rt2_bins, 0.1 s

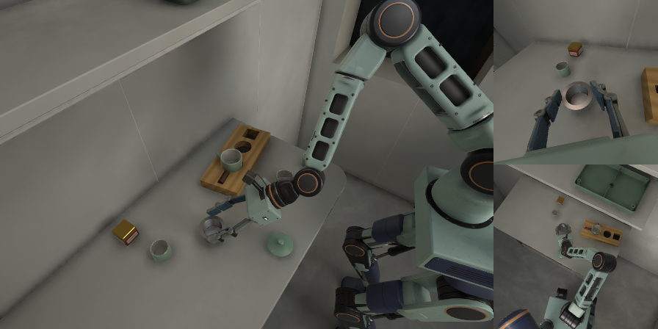R 596 221 76, 74 36 -56, 42 -91 -2, 69. Camera 378 553 748, 24 -62 -75, -94 -35 -1

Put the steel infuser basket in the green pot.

0 130 116 139 128 127 124 150
